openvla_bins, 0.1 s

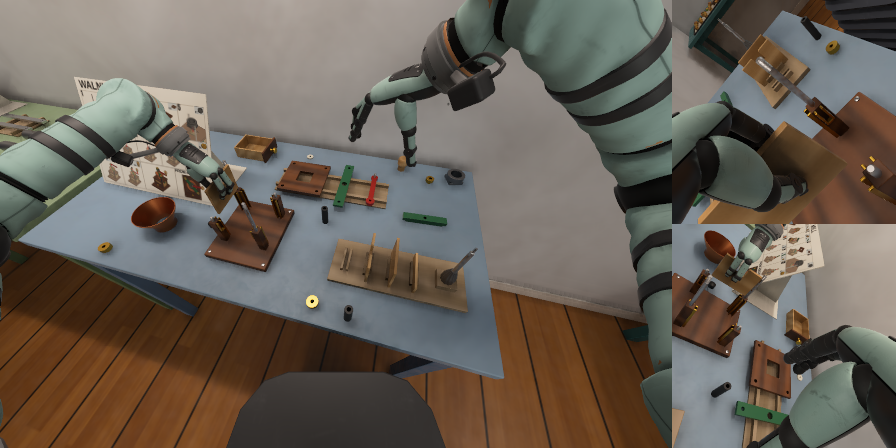R 68 -115 334, 0 59 81, -77 -52 38, 81, tips 13 -10 103, 18 89 104, 3 90 105. L -271 -71 519, 0 60 80, -97 -20 15, 2, tips 13 -35 104, 18 -49 105, 3 -48 104. Base. Head 0 43. Camera 518, 0 -60 -80

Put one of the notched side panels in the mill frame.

128 128 128 128 128 128 255 128 128 128 128 128 128 128 128 128 126 128 129 131 131 128 0 128 128 128 128 128 128 128 128 128 128 128 128 128 128
